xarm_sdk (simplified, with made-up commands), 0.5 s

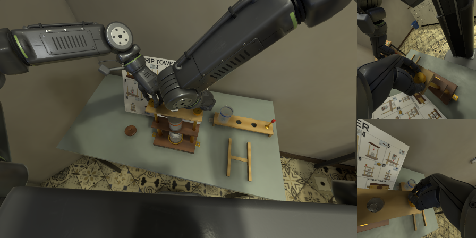R 407 -42 284, 0 0 -100, 69 -72 0, 7, tips 25 39 98, 20 59 106, 5 59 105, -8 34 52, -17 33 47. L 434 110 282, -1 1 -100, 54 84 0, 23, tips 13 -23 104, 22 -60 105, 4 -57 105, -9 -36 47, -18 -35 43. Base. Head 3 58. Camera 127 4 679, 52 3 -86, 5 -100 0
right.set_servo_cartesian([407.4, -42.2, 283.9, -180.0, -0.1, 43.9])
right.set_gripper_position(78)
right.move_thumb(25.0, 39.0, 98.3)
right.move_index(20.0, 59.1, 105.5)
right.move_middle(5.1, 58.9, 105.2)
right.move_ring(-8.3, 34.5, 52.4)
right.move_little(-17.5, 33.4, 47.1)
left.set_servo_cartesian([433.6, 110.2, 281.9, 179.9, -0.8, 147.4])
left.set_gripper_position(242)
left.move_thumb(13.4, -23.1, 103.9)
left.move_index(21.8, -60.0, 105.4)
left.move_middle(4.2, -57.3, 105.1)
left.move_ring(-8.7, -36.3, 47.1)
left.move_little(-18.3, -35.3, 42.6)
base.move(0.0, 0.0, 0.0)
head.move(2.9, 58.5)

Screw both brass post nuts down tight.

right.set_servo_cartesian([401.6, -42.7, 282.0, -179.7, 0.4, 44.1])
right.set_gripper_position(389)
right.move_thumb(11.3, 14.6, 104.7)
right.move_index(19.7, 62.5, 105.2)
right.move_middle(5.5, 62.5, 105.3)
right.move_ring(-8.2, 34.5, 55.0)
right.move_little(-17.6, 32.9, 49.7)
left.set_servo_cartesian([431.8, 110.6, 282.2, 179.8, -0.7, 147.3])
left.set_gripper_position(357)
left.move_thumb(13.3, -16.9, 103.9)
left.move_index(20.4, -62.3, 105.5)
left.move_middle(5.1, -63.2, 105.2)
left.move_ring(-8.7, -34.8, 51.2)
left.move_little(-18.3, -33.7, 46.1)
base.move(-0.1, 0.1, 0.0)
